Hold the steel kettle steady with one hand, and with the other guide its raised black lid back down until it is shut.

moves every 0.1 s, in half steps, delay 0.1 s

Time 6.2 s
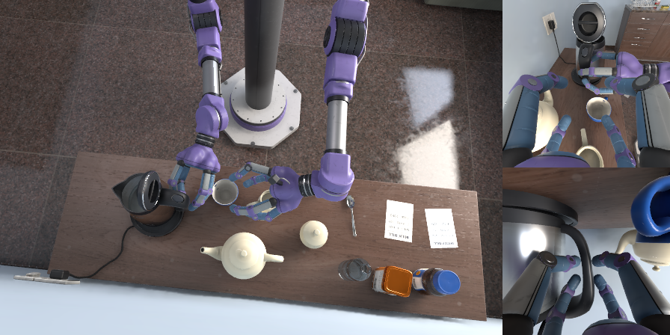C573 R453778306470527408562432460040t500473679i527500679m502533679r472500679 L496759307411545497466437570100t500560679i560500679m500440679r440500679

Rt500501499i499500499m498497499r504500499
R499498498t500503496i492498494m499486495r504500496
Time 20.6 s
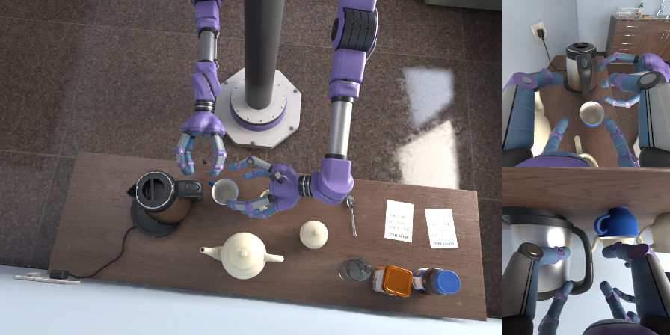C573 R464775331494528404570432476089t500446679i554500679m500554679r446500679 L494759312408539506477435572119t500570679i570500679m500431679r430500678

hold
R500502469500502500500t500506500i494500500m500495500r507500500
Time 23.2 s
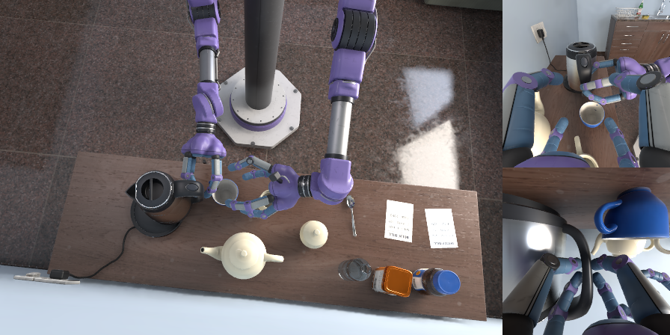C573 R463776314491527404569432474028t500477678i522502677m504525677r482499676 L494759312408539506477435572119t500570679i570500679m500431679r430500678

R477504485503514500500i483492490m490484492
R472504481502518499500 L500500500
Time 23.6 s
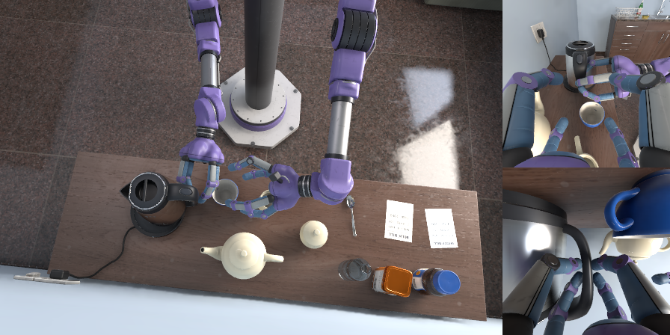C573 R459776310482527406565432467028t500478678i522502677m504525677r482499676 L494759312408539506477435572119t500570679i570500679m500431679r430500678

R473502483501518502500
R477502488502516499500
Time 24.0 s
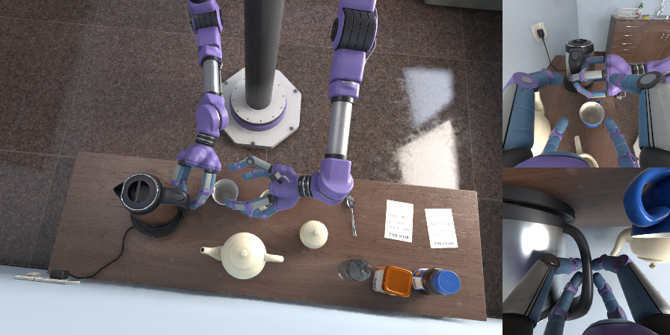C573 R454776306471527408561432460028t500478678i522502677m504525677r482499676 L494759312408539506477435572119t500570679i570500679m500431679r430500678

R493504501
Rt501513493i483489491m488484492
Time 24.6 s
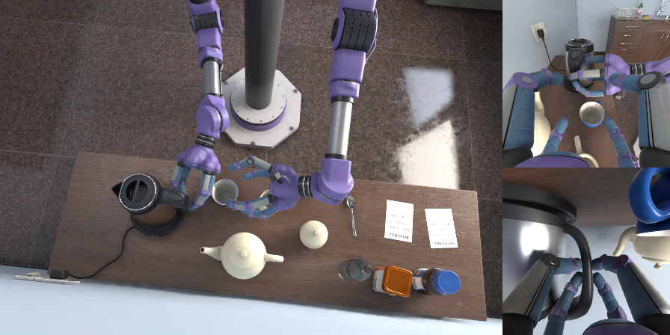C573 R453776305470527409561432459028t500478678i522503677m504526677r482499676 L494759312408539506477435572119t500570679i570500679m500431679r430500678

R498502507t500497500i503499500m499503500r497500500
R498500510t500495500i504499500m498505500r494500500
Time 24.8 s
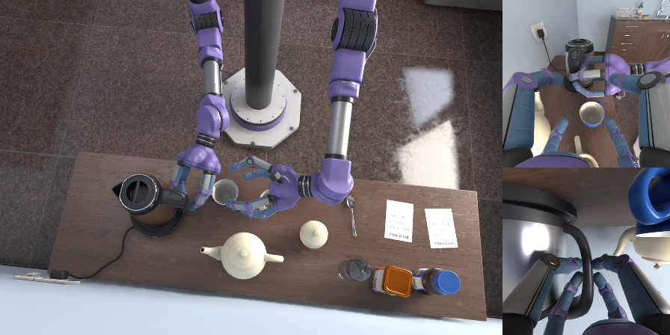C573 R453776306469527409561432459030t500477678i524503678m506527678r481499677 L494759312408539506477435572119t500570679i570500679m500431679r430500678

R499500514500500500500t500481500i517498500m495518500r479501501
R501502520500498500500t500479500i524497499m495524500r476501502
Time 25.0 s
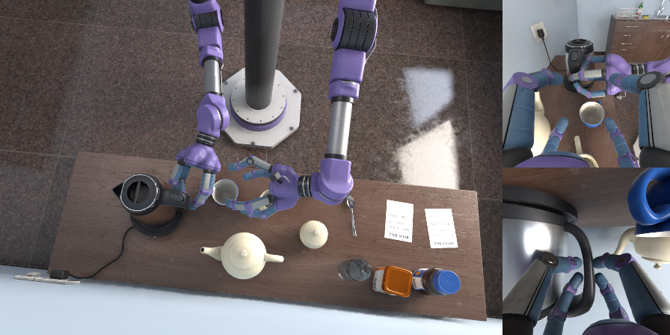C573 R453776307469528409561432459038t500474678i528503678m507531678r478499676 L494759312408539506477435572119t500570679i570500679m500431679r430500678

R503502529500496500500t500484501i524497499m494524500
R505502537500492500500i510499501m493518500
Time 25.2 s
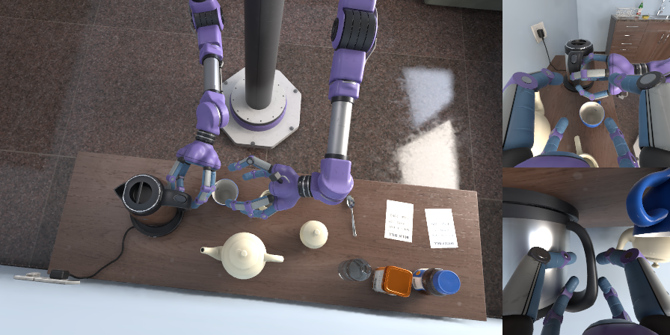C573 R453776309470528409561432460069t500458678i543501678m503546678r462500678 L494759312408539506477435572119t500570679i570500679m500431679r430500678

R506498549500490500500i500500502m497501501r496500501
R505496557500488500500m499492501
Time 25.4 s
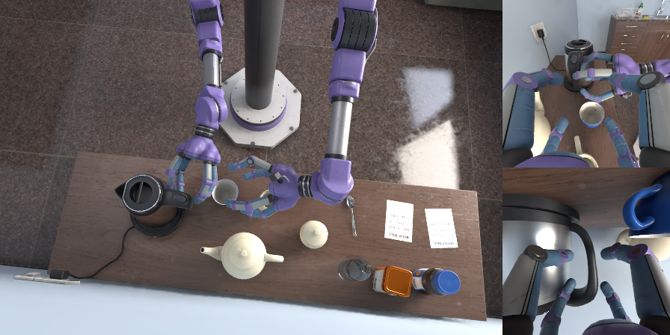C573 R454776314473528408562432462083t500455679i550500678m499557678r456500678 L494759312408539506477435572119t500570679i570500679m500431679r430500678

R498494571500490500500m501489501
R489496581500492500500i498500500r499500500
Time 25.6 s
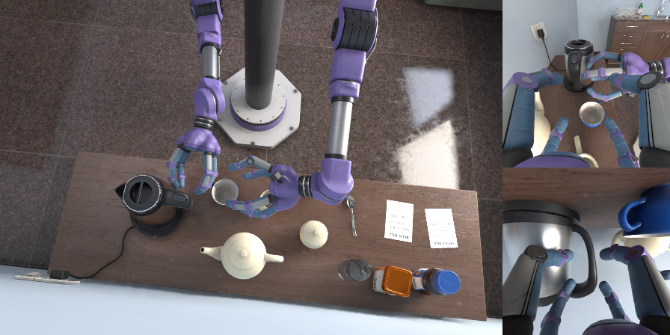C573 R455775321477528407564432464077t500454679i547500679m499551679r455500679 L494758312408539506477435572119t500570679i570500679m500431679r430500678

R482496589
R478494590
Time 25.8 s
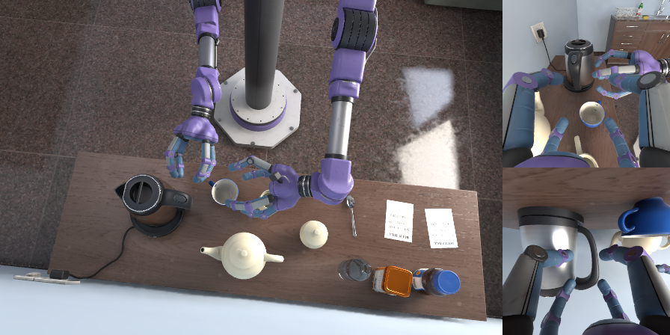C573 R453775330479528406565432465073t500454679i546500679m500547679r455500679 L494758312408539506477435572119t500570679i570500679m500431679r430500678

R477490589
R479486582
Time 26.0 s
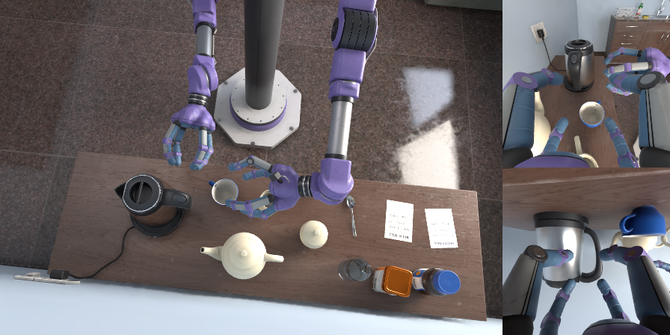C573 R451774340480528406565432466072t500454679i546500679m500546679r454500679 L494758312408539506477435572119t500570679i570500679m500431679r430500678

R488490551
R494498518
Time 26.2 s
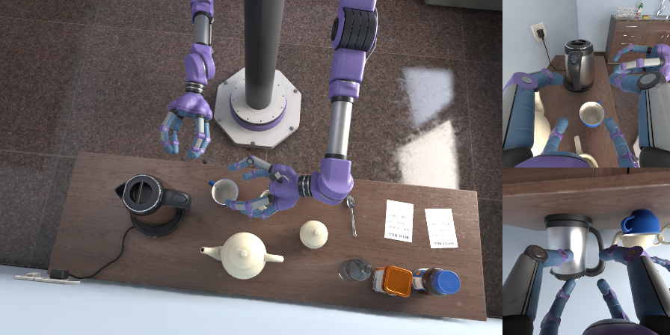C573 R449772348480528406565432466072t500454679i546500679m500546679r454500679 L494758312408539506477435572119t500570679i570500679m500431679r430500678

hold
R500502500
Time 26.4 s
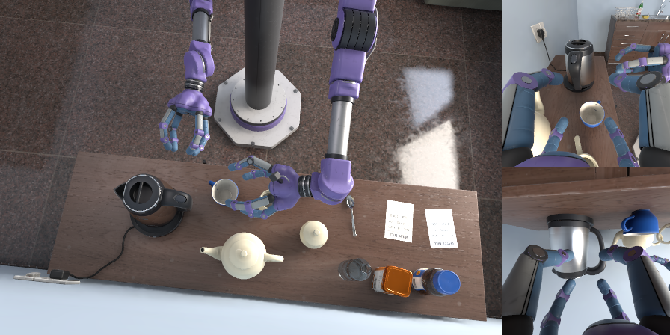C573 R448772349480528406565432466072t500454679i546500679m500546679r454500679 L494759312408539506477435572119t500570679i570500679m500431679r430500678

hold
hold
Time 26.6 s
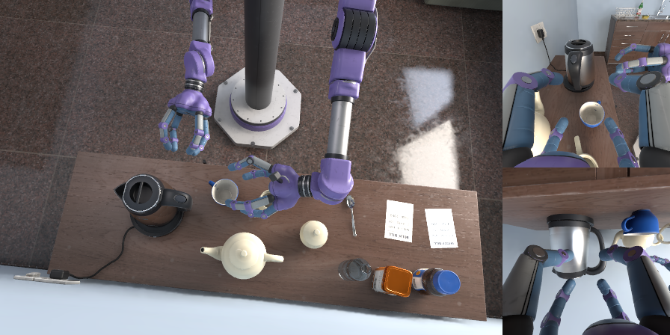C573 R448772349480528406565432466072t500454679i546500679m500546679r454500679 L494759312408539506477435572119t500570679i570500679m500431679r430500678

hold
hold
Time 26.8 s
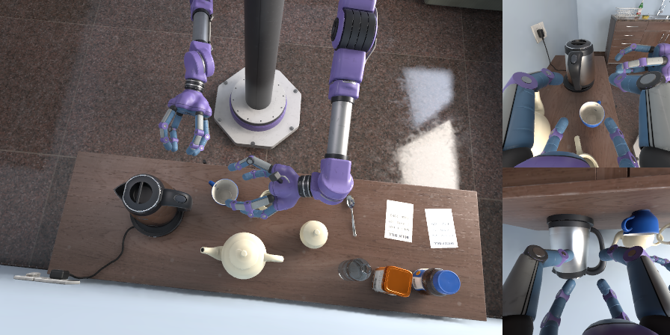C573 R448772349479528406565432466072t500454679i546500679m500546679r454500679 L494759312408539506477435572119t500570679i570500679m500431679r430500678

hold
hold
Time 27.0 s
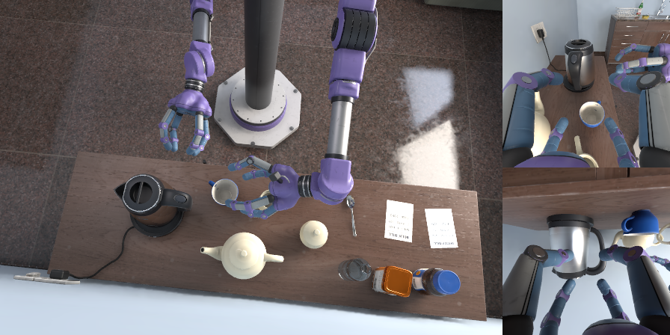C573 R448772349479528406565432466072t500454679i546500679m500546679r454500679 L494759312408539506477435572119t500570679i570500679m500431679r430500678

hold
hold
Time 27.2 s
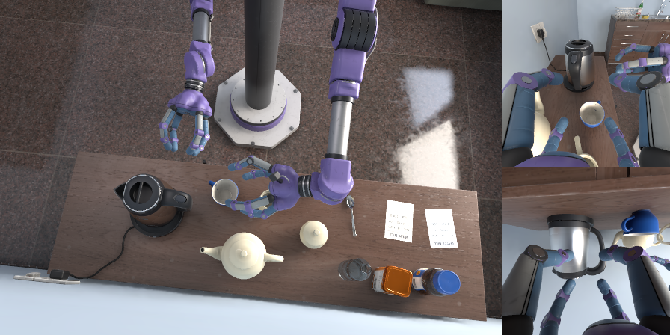C573 R448772349479528406565432466072t500454679i546500679m500546679r454500679 L494759312408539506477435572119t500570679i570500679m500431679r430500678

hold
hold
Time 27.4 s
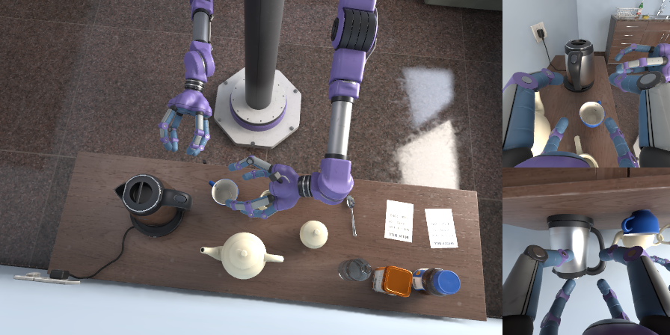C573 R448772349479528406565432466072t500454679i546500679m500546679r454500679 L494759312408539506477435572119t500570679i570500679m500431679r430500678

hold
hold
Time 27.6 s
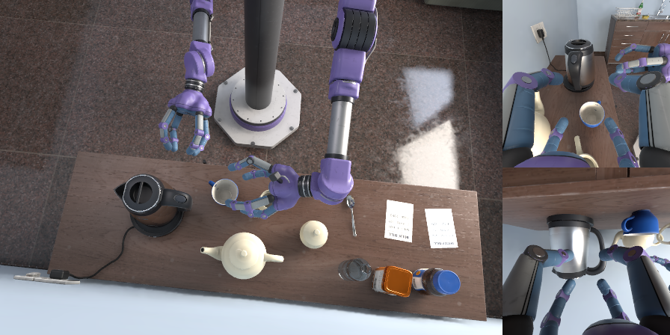C573 R448772349479528406565432466072t500454679i546500679m500546679r454500679 L494759312408539506477435572119t500570679i570500679m500431679r430500678

done
